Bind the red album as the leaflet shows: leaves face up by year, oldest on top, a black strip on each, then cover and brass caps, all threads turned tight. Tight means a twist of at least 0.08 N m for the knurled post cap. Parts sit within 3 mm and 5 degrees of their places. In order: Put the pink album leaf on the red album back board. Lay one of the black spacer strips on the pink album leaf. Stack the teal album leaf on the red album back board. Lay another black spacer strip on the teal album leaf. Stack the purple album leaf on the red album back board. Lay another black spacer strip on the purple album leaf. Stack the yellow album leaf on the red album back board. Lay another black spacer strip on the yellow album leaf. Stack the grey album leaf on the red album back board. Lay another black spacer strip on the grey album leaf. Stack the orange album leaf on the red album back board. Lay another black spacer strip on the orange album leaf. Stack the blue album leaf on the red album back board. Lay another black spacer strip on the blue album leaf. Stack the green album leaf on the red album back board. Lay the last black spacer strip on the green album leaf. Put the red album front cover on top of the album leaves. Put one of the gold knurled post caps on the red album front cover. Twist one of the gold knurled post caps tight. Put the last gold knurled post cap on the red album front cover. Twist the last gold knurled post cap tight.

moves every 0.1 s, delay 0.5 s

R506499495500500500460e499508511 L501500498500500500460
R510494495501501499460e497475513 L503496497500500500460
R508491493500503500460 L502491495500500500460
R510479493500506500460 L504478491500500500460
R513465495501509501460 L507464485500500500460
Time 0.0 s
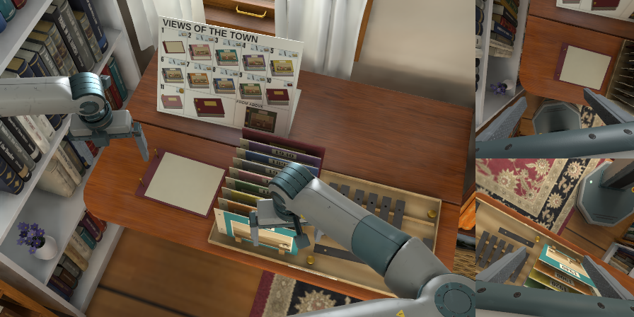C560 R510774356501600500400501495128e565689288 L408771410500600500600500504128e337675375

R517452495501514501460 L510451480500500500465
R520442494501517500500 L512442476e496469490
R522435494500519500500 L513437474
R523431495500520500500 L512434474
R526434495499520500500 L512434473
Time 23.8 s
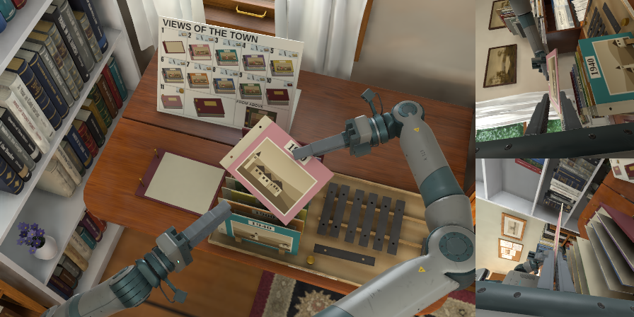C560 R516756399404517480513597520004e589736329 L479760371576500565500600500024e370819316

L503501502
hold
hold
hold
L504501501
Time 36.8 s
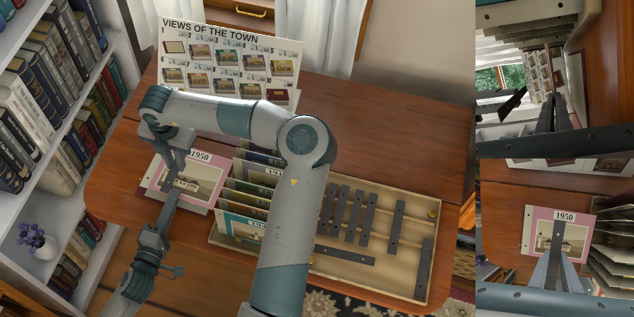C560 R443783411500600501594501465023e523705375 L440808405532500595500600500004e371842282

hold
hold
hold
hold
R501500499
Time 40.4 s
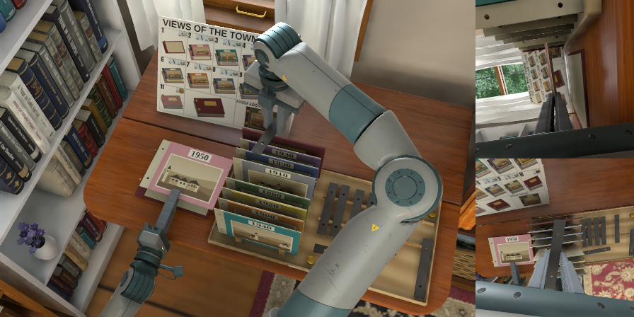C560 R510740410500600501581500441023e563686338 L440808405533500595500600500004e370842282

R549502477500506499500e514497473
R546504476500505499500e514498473
R544508476499505500500e513500475
R541511476499504500500e513502476
R538514476499504500500e513505476
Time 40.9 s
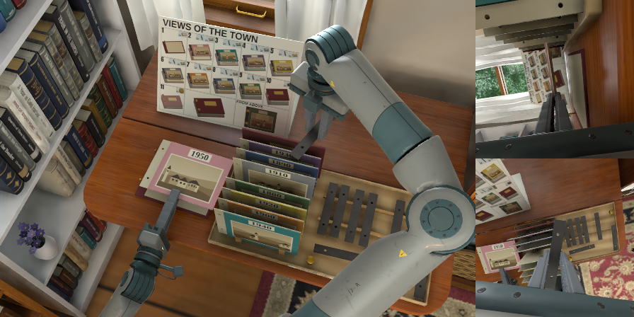C560 R532737402500600500575500434023e574688325 L440808405533500595500600500004e370842282

R534516477500503499500e512506478
R531518478e512508479
R528520479500502499500e511510482
R525522480e510511484
R521524481e510513486
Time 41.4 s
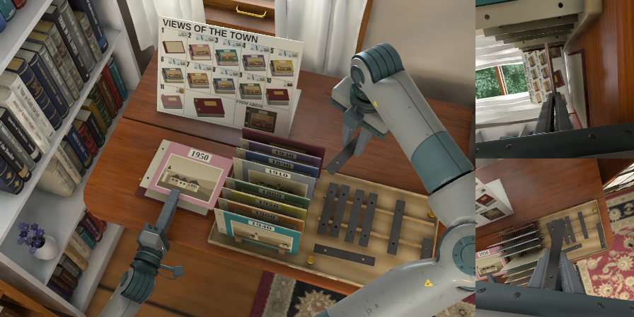C560 R550739392500600500570500428023e584695313 L440808405533500595500600500004e370841282

R517525483e509514489
R513526484499500500500e508516492
R509527486499499500500e507518496
R505526489499498500500e506521501
R501525491500497500500e505524506
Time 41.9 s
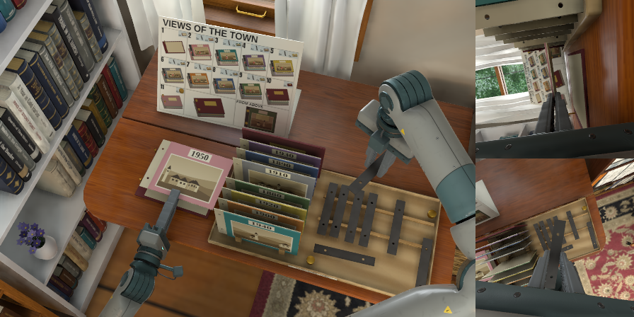C560 R560746384500600501568500426023e590703305 L440808405533500595500600500004e370842282

R499523493500496500500e505527508
R496522495500495500500e504530512
R494520496500495500500e502530516
R491520498499494500500e501532520
R490518499499494500500e500530521
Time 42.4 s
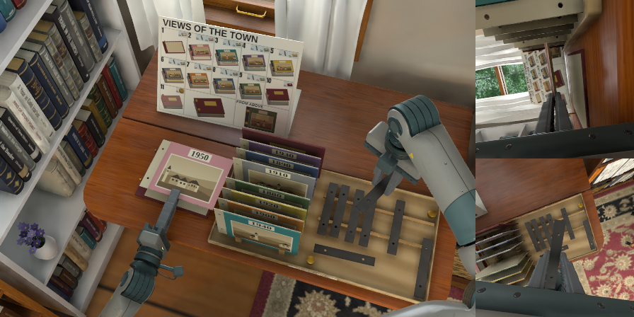C560 R564756378500600500568500427023e595714300 L440808405533500595500600500004e370841282

R488517500499494500500e499530523
R487515501500493500500e497528525
R486514502500493500500e496527526
R486512503500493501500e495525527
R485510503500493501500e494523528
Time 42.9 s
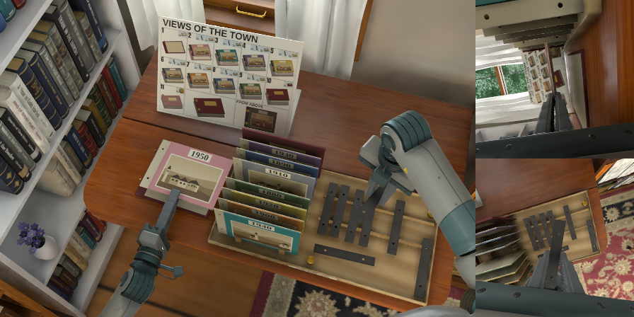C560 R562765376500600500573500431023e597723301 L440808405532500595500600500004e370842282

R485508504500493501500e493521530
R485507504500494500500e492518530
R485506504500494500500
R485505504500494500500
R485503504500493500500
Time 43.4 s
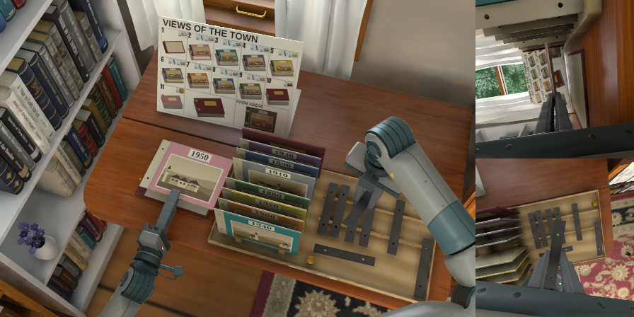C560 R556770377501600500579500439023e597732305 L440808405532500595500600500004e370842282

R486502504500494501500
R487501505500494501500
R487500504500494501500
R488499504500494500500
R489499504500495500500e487505528
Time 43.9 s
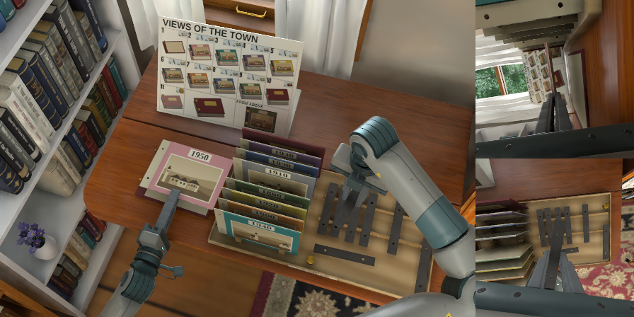C560 R549772379501600501584500446023e596737312 L440808405532500595500600500004e370842282

R490499503500495500500e488501526 Le491499496
R491498503500496500500e488501524
R491497503500496500500e488500523
R492497503500496500500e488499523
R494498502499496501500e489497521
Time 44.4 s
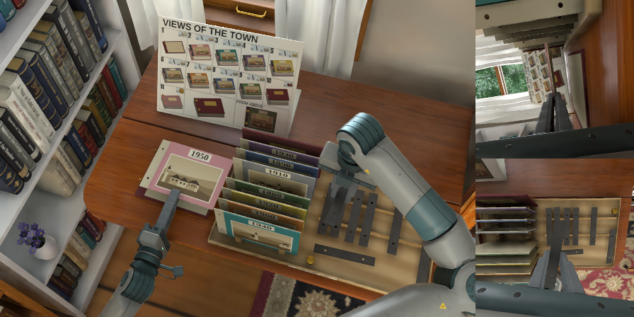C560 R542772381500600501589500455023e594739319 L440808405532500595500600500004e371841282

R495498501e489497519
R495498501500497501500e490496518
R496499501e491497517
R497499501500498500500e490495517
R498500501
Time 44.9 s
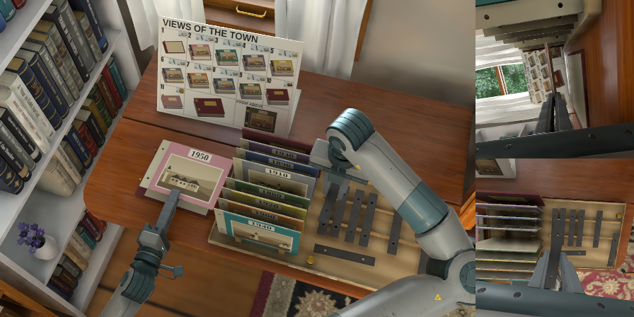C560 R539770383501600501592500460023e592739322 L440808405532500595500600500004e371841281

R499500501500499500500
hold
R501501500
hold
hold
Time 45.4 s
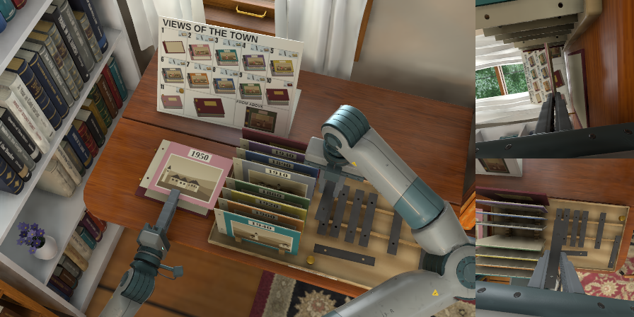C560 R536769383500600500593500464023e591738325 L440808405532500595500600500004e371842282

R497502501
R492502502
R482503505
R472503508
R459504511
R449505513
R440505515
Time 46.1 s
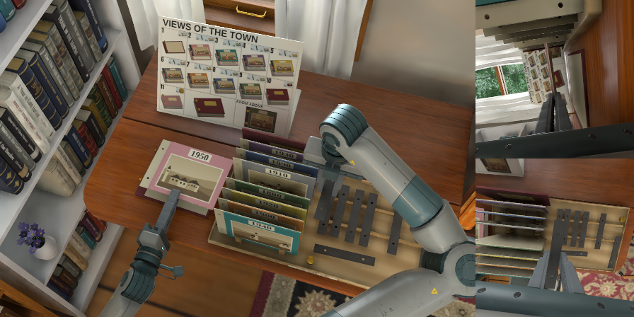C560 R535769384500600500593500464023e591738325 L440808405532500595500600500004e371842282

R435506516e452490559
R433506517e446486559
R432506518e444481555
R432505518e441480552
R432506517e439478548
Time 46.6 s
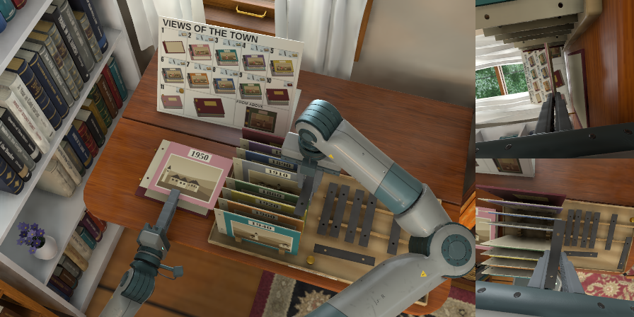C560 R522770388501600500593499464023e585737336 L440808405532500595500600500004e371842282

R432507517e435476545
R433510517
R435514517
R436520517
R439526516
